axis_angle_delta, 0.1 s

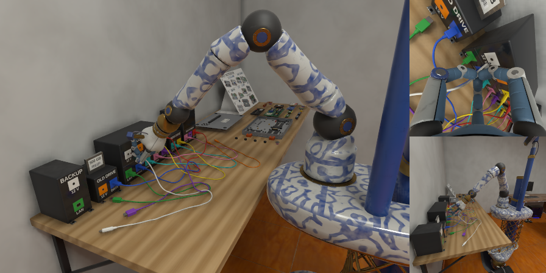R 658 169 113, 71 -1 -70, 37 -84 39, 5, tips 0 -10 133, 8 5 131, -10 6 133. Base. Camera 42 841 494, 43 -83 -34, -89 -45 -4

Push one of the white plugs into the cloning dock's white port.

position: 0.0 0.0 0.0; gripper: 0.4; thumb: 0.0 0.2 -0.1; index: 0.1 0.0 0.0; middle: 0.1 -0.2 -0.1
